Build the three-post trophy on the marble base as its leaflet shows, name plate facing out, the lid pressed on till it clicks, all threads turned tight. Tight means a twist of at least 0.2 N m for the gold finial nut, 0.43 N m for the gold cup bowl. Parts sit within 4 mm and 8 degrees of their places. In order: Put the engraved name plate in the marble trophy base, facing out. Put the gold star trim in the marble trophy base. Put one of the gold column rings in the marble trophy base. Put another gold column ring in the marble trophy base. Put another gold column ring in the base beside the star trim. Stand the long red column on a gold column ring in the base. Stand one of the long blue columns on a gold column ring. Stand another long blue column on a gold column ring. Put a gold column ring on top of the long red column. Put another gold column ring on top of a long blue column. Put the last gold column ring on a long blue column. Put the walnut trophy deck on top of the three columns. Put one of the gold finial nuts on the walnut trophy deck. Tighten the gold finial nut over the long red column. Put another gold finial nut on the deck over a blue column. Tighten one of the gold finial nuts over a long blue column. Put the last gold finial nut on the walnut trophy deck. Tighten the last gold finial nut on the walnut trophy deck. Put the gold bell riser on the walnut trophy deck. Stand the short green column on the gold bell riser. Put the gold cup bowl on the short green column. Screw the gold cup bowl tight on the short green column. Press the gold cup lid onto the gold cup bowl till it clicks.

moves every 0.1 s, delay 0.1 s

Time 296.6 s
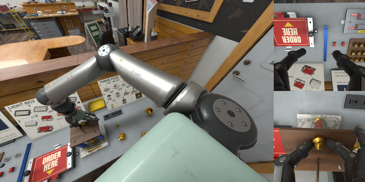C549 R413647311500600499581500558024t500478644i523578645m500519646r477589640e478542328 L331631242500600500406500466055t500537644i523398629m500464647r477397629e368538182

R501498501501451501500t500498500
R501498501500449501500
R500499501500448501500
R500499502500452501500i500508496m500502500r500504497
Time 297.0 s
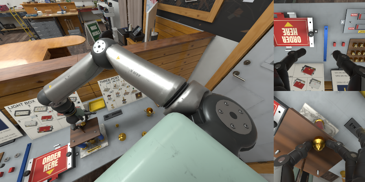C549 R412647312499600500520500598027t500476644i523579644m500520646r477590639e476535324 L331631242500600500406500466055t500537644i523398629m500464647r477397629e368538182

R501499501500471500500i500512494r500508494
Rt500501500i500512493r500508494
R502499500i500510494
hold
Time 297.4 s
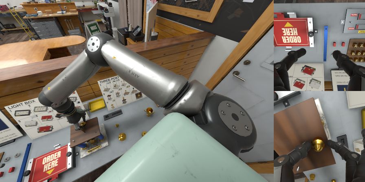C549 R412647313500600500485500599030t500475644i523590638m500522646r477597634e475533323 L331631242500600500406500466055t500537645i523398629m500464647r477397629e368538182

Rt500499500i500511492m500499500r500505496
Rm500496500
hold
R502499500500501500500m500496500
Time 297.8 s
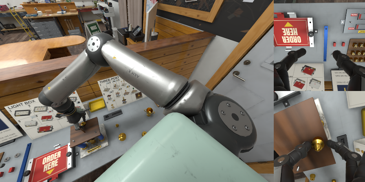C549 R412647313500600500485500599029t500474645i523600631m500521646r477601630e475533323 L331631242500600500406500466055t500537645i523398629m500464647r477397629e368538182

R502499500500502500500m500496500
Rm500496500
R502499499500501501500m500496500
Rt500505499m500492497
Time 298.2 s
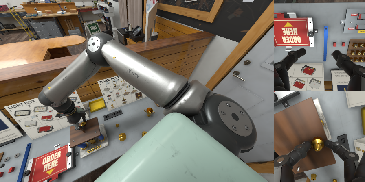C549 R412647313500600500487500599025t500474645i523602630m500517647r477602630e476533323 L331631242500600500406500466055t500537644i523398629m500464647r477397629e368538182

R501499499500501500500t500518494i500497502m500475488r500497502
Rt500528488i500494505m500461475r500494505
R502499499500502500500t500530486i500494505m500458472r500494505
R502499500500503500500t500530486i500494505m500457472r500494505
